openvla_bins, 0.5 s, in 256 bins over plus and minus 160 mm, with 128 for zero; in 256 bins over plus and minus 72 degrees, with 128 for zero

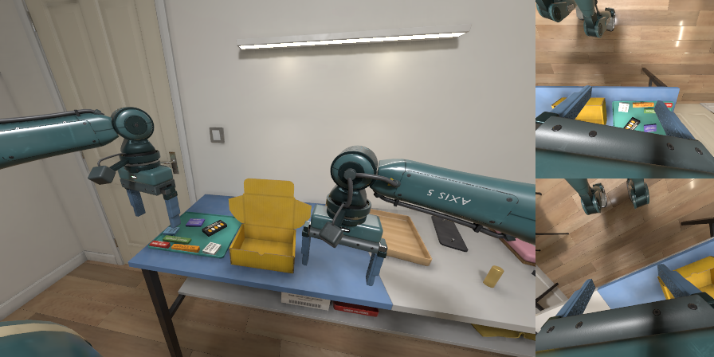R 136 177 357, 0 93 36, -92 -14 36, 110. L -264 88 423, 0 93 36, -92 -14 36, 110. Base. Head 23 21. Camera 532, 0 -93 -36

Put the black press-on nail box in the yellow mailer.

128 128 128 128 128 128 255 128 128 128 128 128 128 255 167 194 128 128 128
